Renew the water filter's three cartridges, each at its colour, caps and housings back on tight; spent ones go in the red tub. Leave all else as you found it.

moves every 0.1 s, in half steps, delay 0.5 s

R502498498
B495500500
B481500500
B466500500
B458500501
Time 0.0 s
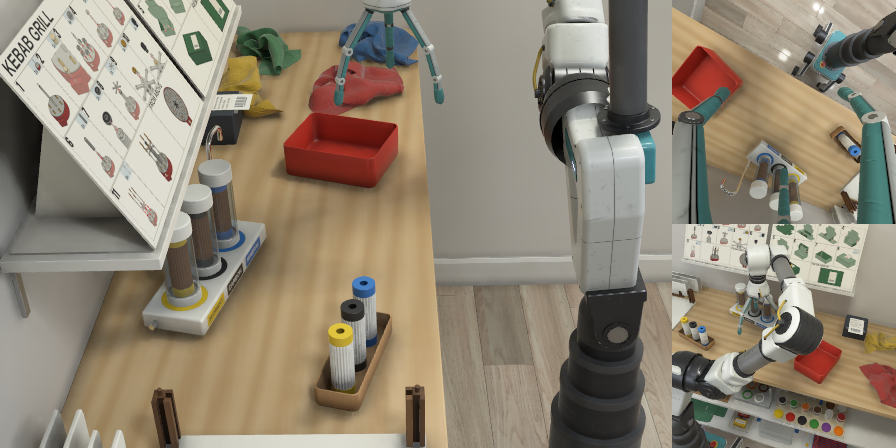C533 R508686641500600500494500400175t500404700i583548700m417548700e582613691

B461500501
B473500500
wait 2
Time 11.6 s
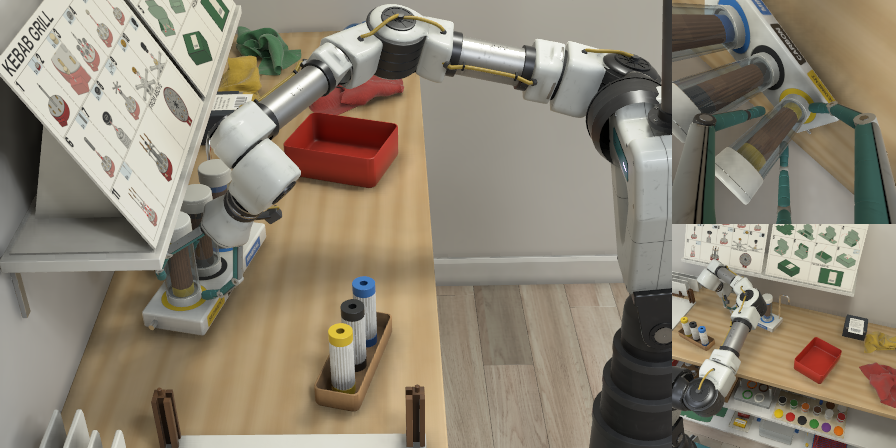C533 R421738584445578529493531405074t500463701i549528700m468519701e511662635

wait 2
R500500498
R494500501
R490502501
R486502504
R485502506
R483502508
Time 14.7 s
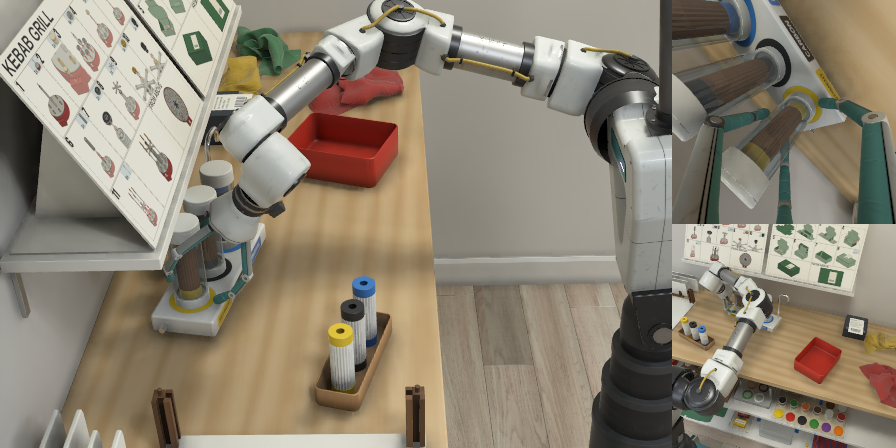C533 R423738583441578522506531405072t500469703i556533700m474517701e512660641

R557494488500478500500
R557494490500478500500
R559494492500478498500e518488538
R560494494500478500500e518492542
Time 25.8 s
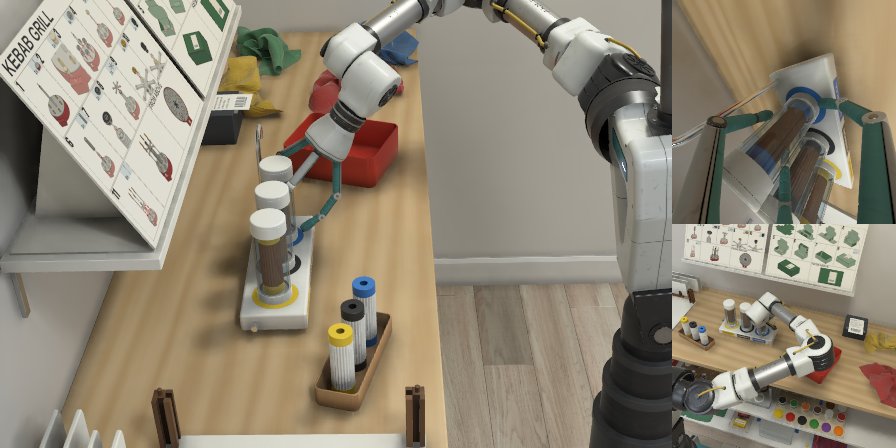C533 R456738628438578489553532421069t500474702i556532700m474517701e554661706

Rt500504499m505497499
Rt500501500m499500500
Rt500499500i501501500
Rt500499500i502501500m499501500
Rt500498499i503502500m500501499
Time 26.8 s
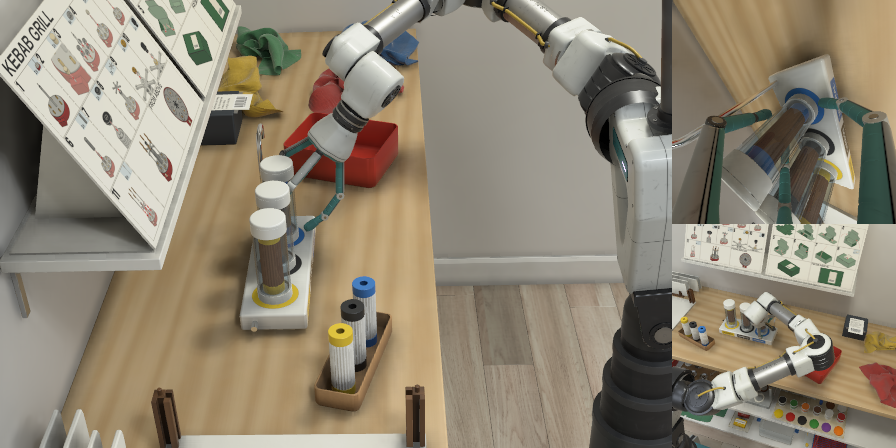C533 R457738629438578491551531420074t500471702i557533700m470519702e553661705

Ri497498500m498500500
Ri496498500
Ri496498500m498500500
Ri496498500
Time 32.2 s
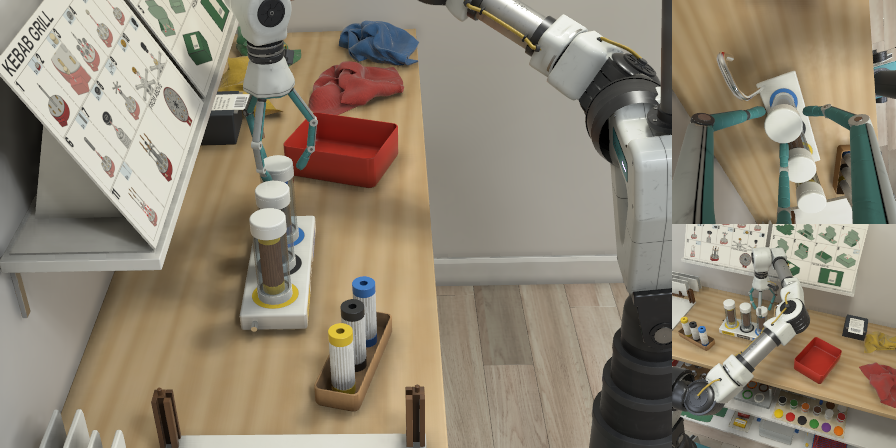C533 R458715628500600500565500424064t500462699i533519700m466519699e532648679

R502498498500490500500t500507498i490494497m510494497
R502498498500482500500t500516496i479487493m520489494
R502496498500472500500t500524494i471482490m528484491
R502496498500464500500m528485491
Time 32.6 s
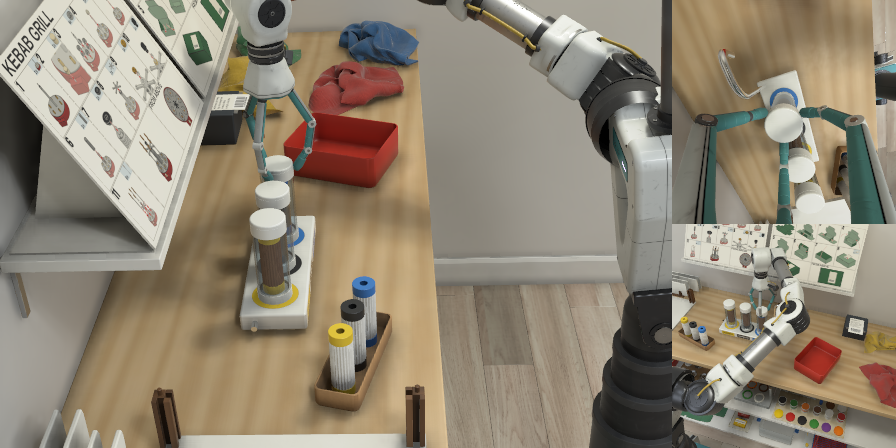C533 R458715628500600500566500425055t500466699i529517700m471517700e532648679

R501496496500454500500t500522495i474480491m529487491
R501496496500444502500i476478491m531489491
R501496496500428502500i478476491m533491491e498506502
R501496496500414500500i478475491m533492491
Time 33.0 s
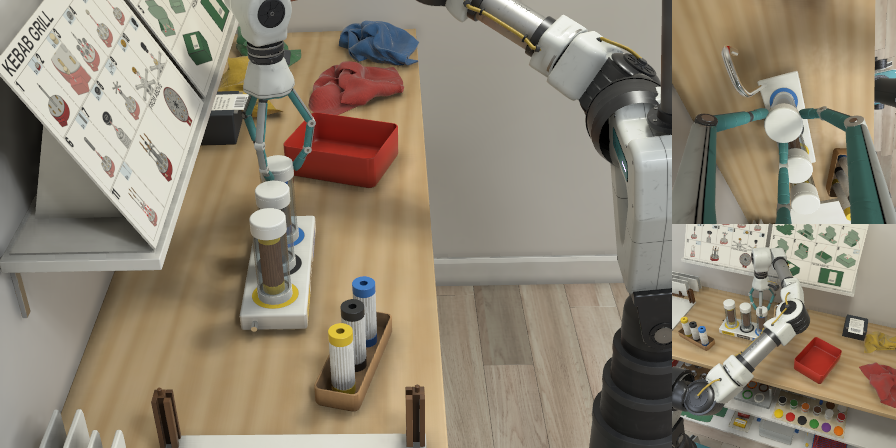C533 R458715628500600500571500430052t500467699i527517699m471515699e532649679

R501496496500394500500
R501496496502380500500
R504496497500370502500i472481490m527485491
R502496500500368502500i470483490m525483491e494514503
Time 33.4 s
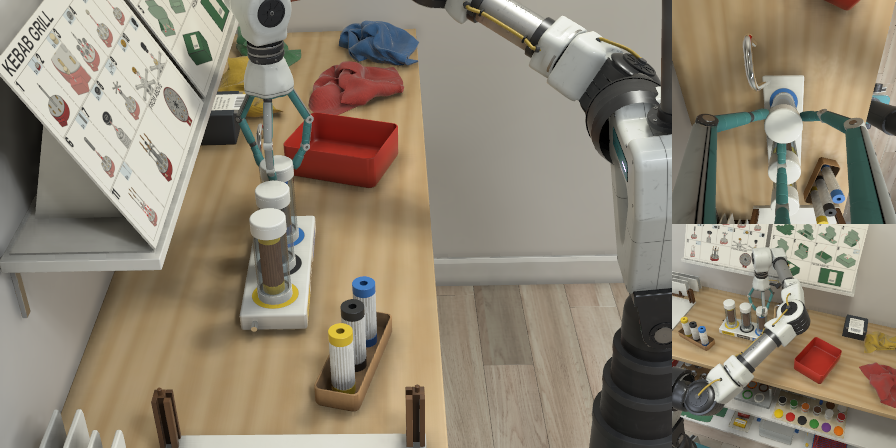C533 R458715628500600500587500451051t500468699i524519699m470513699e531650679

R502496500500366500500
R502496498500366500500
R502496498500366500500
R502496498500366500500
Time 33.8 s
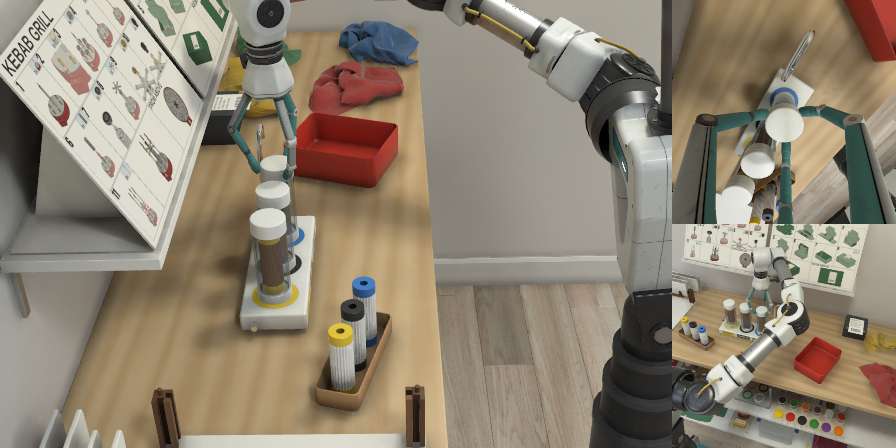C533 R458715628500600500600500509051t500468699i530514700m475519699e531651679

R502496498500366500500e496510501
R502496498500366500500
R502496498498366500500t500521495i471482489m526483491
R502496498498366500500
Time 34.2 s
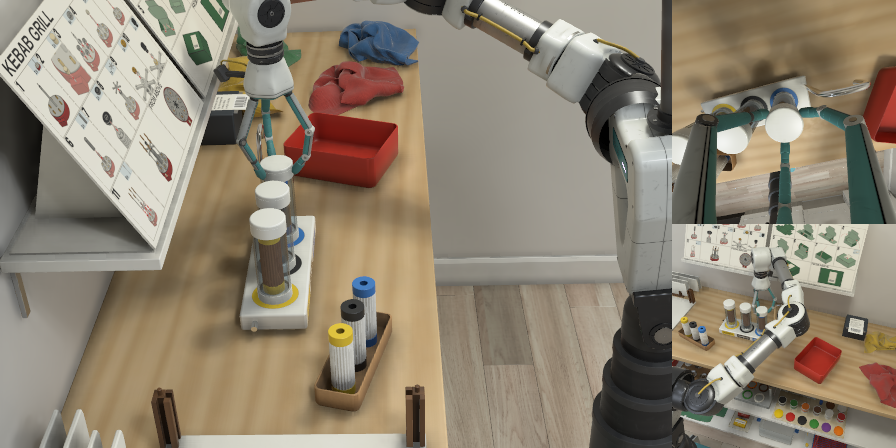C533 R458715628500600500565500576051t500468699i529515700m474517699e530653679

R502496498500366500500
R501496496500366500500
R503496495500366500500e498510502
R503496495500366500500
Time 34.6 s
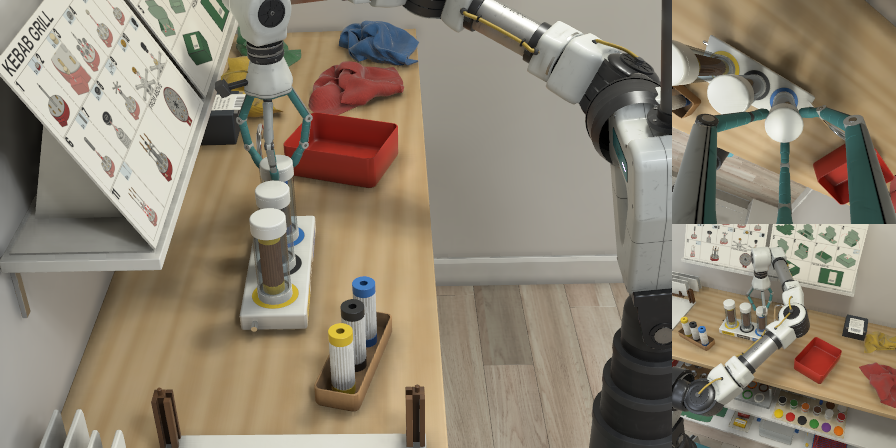C533 R458715628500600500493500600051t500468699i528515700m474517699e529655680

R504496497500366500500
R504496497500374500500
R502496498500410500500
R504496497500450500500
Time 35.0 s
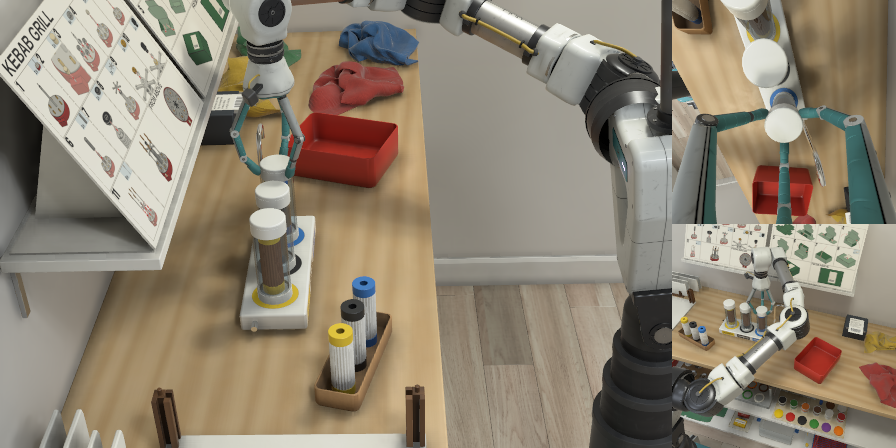C533 R458715628500600500425500566051t500467699i528515699m473516699e529657680

hold
hold
hold
Ri472482490m526483491
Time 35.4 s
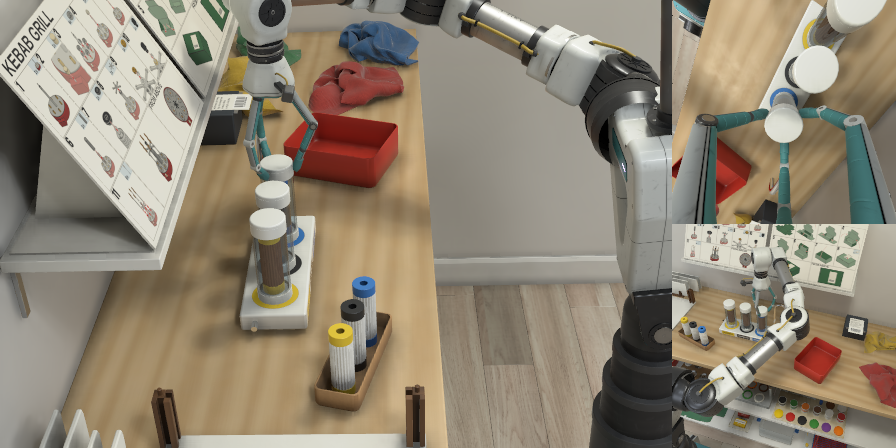C533 R458715628500600500400500497051t500468699i528516699m473516699e528659680

Rt500511498i485491496m514491496
R502496498500502500500t500499500i500500501m500500501
R502496498500508500500i501500500m499500500
R502496498500520500500t500499500i501500500m499500500
R502498498500546500500t500499500i501501499m499500499
R504498497500582500500t500498500m499500500e502490498
R504498497500610500500i501501500m499500500
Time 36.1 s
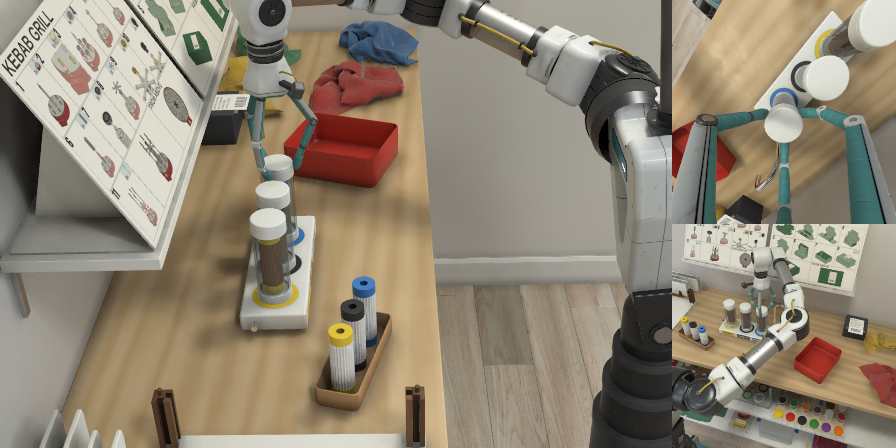C533 R458715628500600500401500484052t500467699i528516699m473517699e528659680

R502496498500626500500t500500499
R501498496500632500500t500501500i501501500m499501500
R502498498500634500500
R502498498500636500500t500499501m499500500
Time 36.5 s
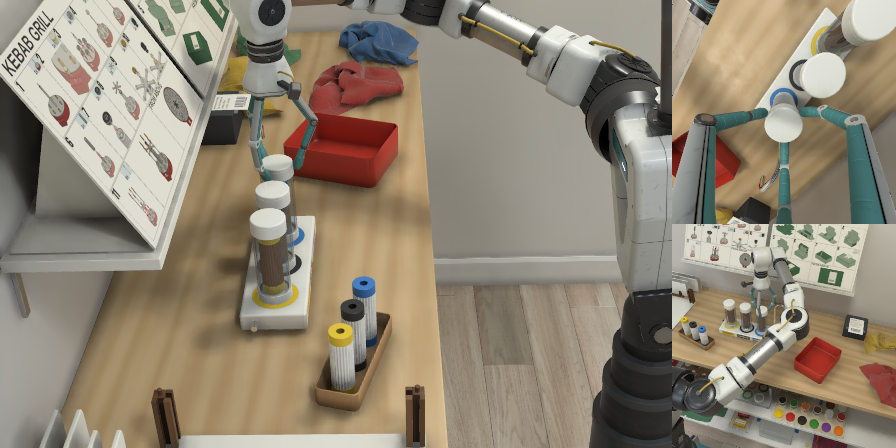C533 R458715628500600500400500494057t500465699i530517700m471518700e528659680

R504498497500636500500m499500500e504488499
R504498497500634500500
R504498497500634500500
R502498498500634500500
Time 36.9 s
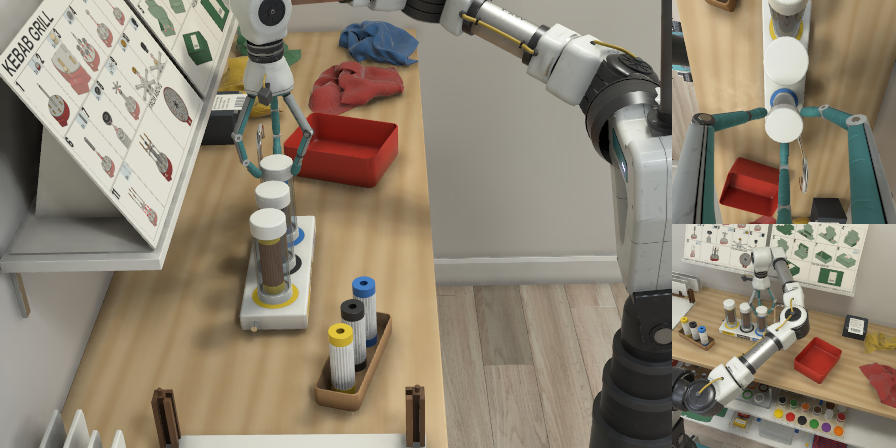C533 R458715628500600500418500558059t500465698i531518700m470518700e529657680

R502498498500634500500
R502496498502634500500
R504496497502634500500e503486495
R502498498500634500500
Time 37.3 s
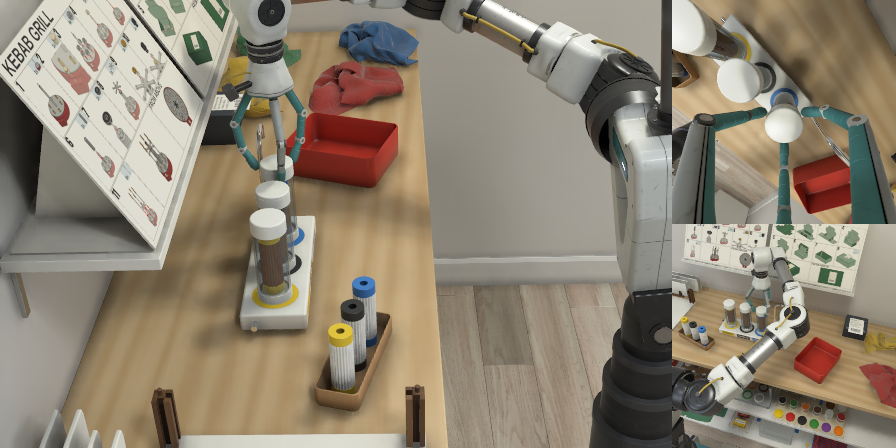C533 R458715628500600500483500599060t500464699i532518700m469519700e529655680

R502498498500634500500
R502498498500634500500
R502496498500634500500
R502498498502636500500e503488495
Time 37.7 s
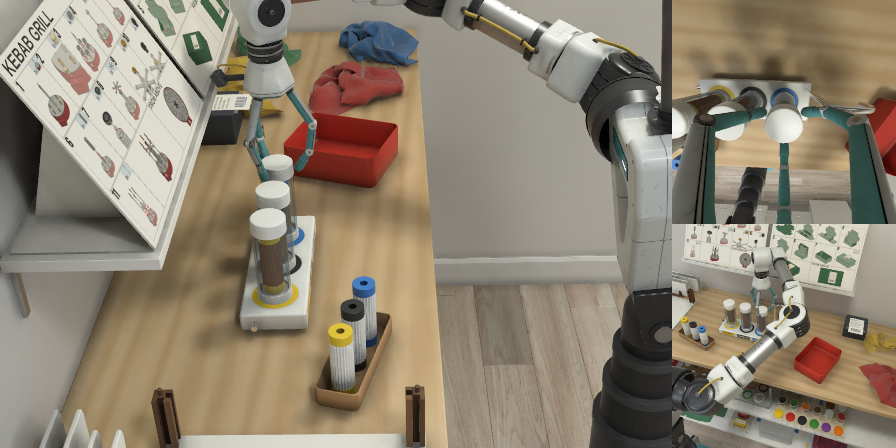C533 R458715628500600500557500582060t500464699i532518700m468519700e530654680

R502498498500636500500
R504498497500634500500
R503498495500634500500e505484495
R504498497500634500500
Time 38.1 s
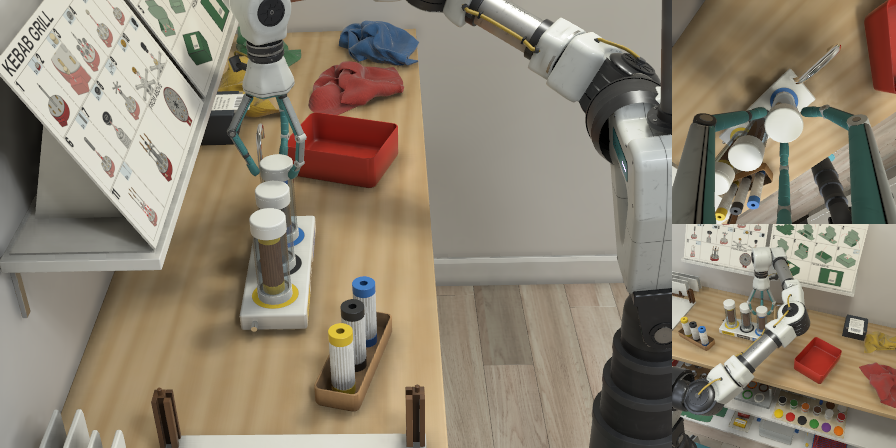C533 R458715628500600500598500518060t500464699i532518700m468519700e531652679

R502496498502634500500
R502496498500634500500
R502498498500634500500
R502498498500612500500
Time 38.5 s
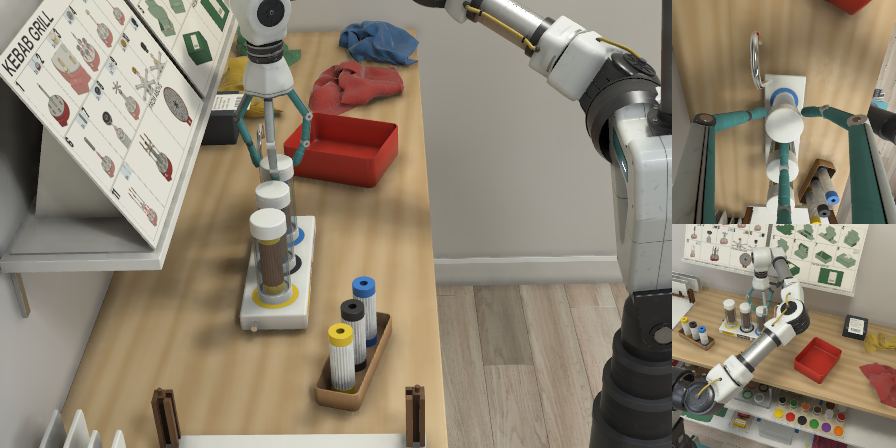C533 R458715628500600500583500444060t500464699i532518700m468519700e531649679

R502498498500570500500
hold
hold
hold
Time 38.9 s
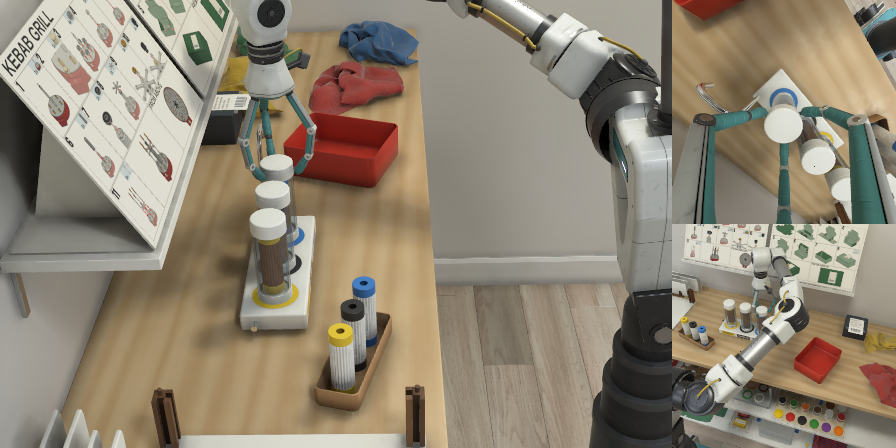C533 R458715628500600500519500402060t500464699i532518700m468519700e532646678

hold
Rt500502500i498499500m502498500
R504498497500496500500t500505500i496497500m504497500
R504498497500490500500i496497500m504497500
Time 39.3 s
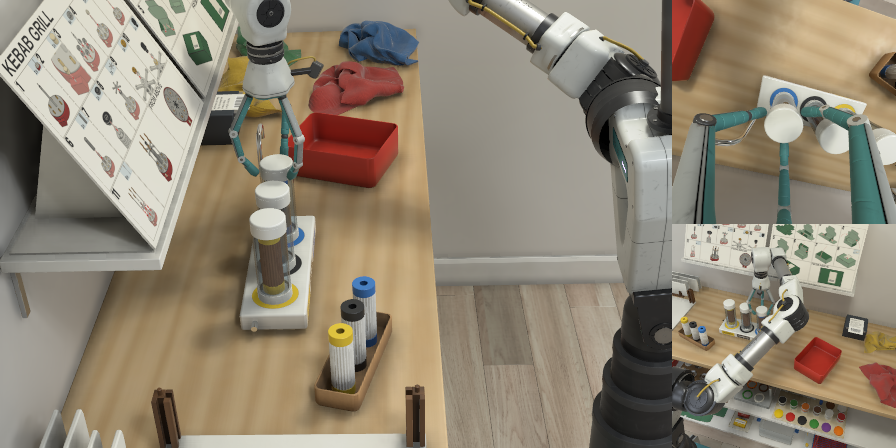C533 R458715628500600500470500404060t500464699i532518700m468519700e533645677

R504498497500480500500t500499500i496497500m505497500
R504498497500458500500t500504499i494497498m507497498e496506501
R504498497500432500500t500511498i488493497m514494497
R504496497500402500500t500516496i484490495m519491494
R504496497500382500500i484489496m519491495
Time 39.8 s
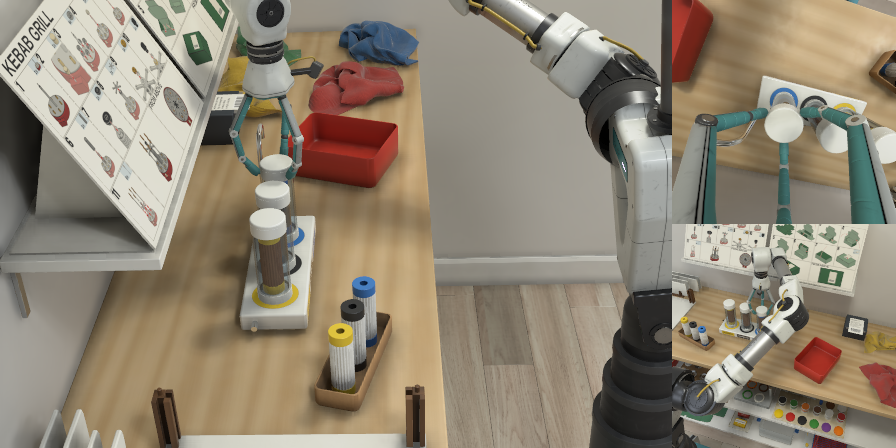C533 R458715628500600500471500404055t500466699i529517700m470517700e533645677

R502496498500368500500t500514497m519490495
R503496495500362502500t500513497e495518507
R504496497500360502500
R503496495500360502500
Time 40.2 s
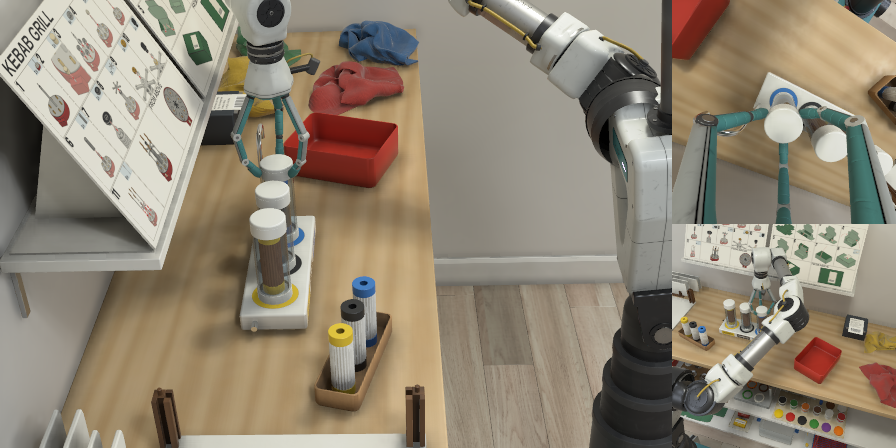C533 R458715628500600500497500400053t500467699i527517699m471516700e533645677

R502496498502362500500
R501496496502362500500e494518503
R501496496500360500500
R503496495500360500500
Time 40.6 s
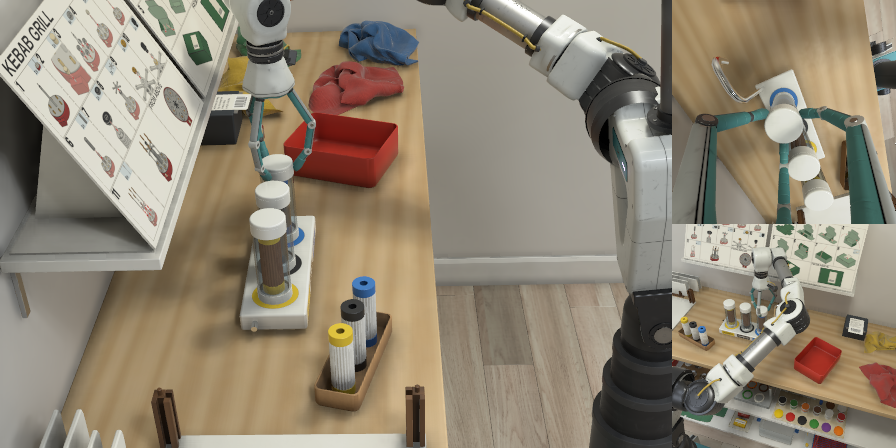C533 R458715628500600500566500425052t500467699i527516699m472516699e532648678

R504496497500360500500e499514506
R504496497500360502500
R504496497500360502500
R504496497500360500500
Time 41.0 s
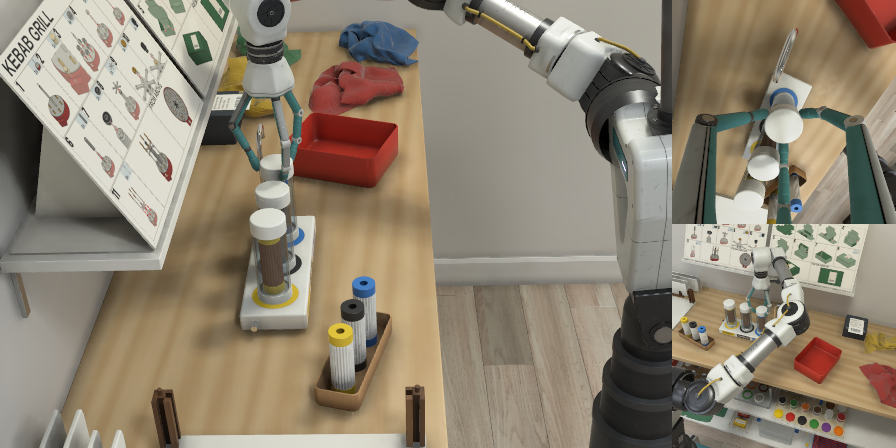C533 R458715628500600500600500496052t500467699i528516699m472516699e531651679

R502496498500362500500
R501496496500362500500i483489495m517489495e496514503
R504496497500362500500
R504496497500360500500
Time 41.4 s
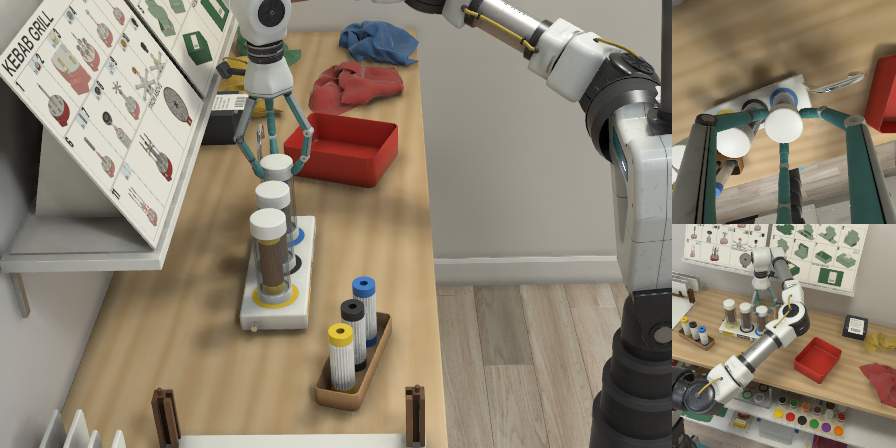C533 R458715628500600500572500570052t500467699i528516699m472516699e530653679

R504496497500360500500
R504496497500360500500
R504496497500360500500e496510501
R503496495500360498500
